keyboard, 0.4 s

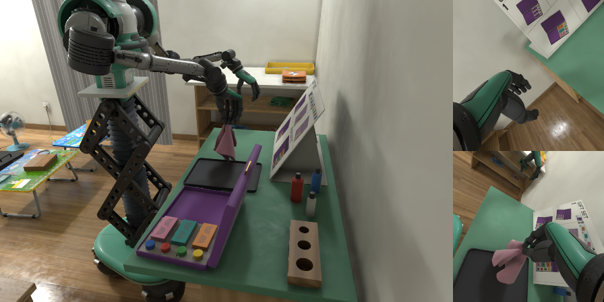R -6 381 1009, 5 100 -2, 51 0 86, 0, tips 17 44 124, 22 54 126, 4 46 125, -12 47 122, -28 49 109. L 93 433 1453, -1 100 2, -92 -2 40, 51, tips 14 -13 124, 21 -79 126, 4 -79 125, -12 -80 121, -27 -82 109. Base. Camera 1358, -1 45 90, 100 2 0

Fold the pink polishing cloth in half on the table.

R> s5 e1
